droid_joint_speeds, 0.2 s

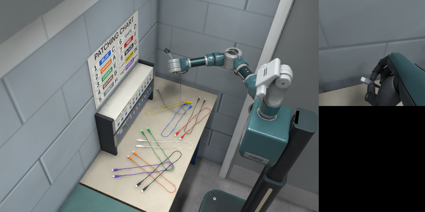R joints 88 53 -95 85 -134 109 -19, 601 -429 195, 43 -32 -85, -54 -84 4, 0, tips 17 35 107, 19 55 108, 6 45 63, -10 43 56, -22 42 51. Torso joints 696. Base. Camera 166 935 1345, 25 -65 -72, -92 -40 4

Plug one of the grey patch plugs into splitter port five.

[0.57, 0.25, -0.23, 0.46, 0.28, 0.30, -0.04, 0.99, 0.000, 0.000, 0.000, 0.000, 0.000, 0.000, 0.000, 0.000, 0.000, 0.000, 0.000, 0.000, 0.000, 0.000, 0.000, -0.002, 0.000, 0.000, 0.00]
